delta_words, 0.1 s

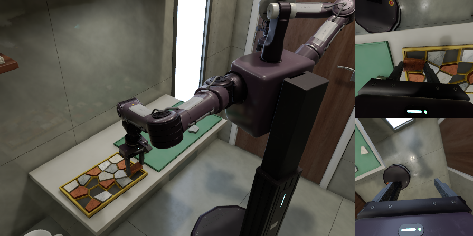R 489 595 1458, 0 100 0, 83 0 56, 110. L -148 853 890, 0 100 0, -75 0 -66, 55. Base. Camera 908, 2 56 83, 100 -3 0

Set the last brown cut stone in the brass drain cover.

R right 0 tipaway 0 L right 3 down 4 near 12 ccw 7 close 10 B500500500
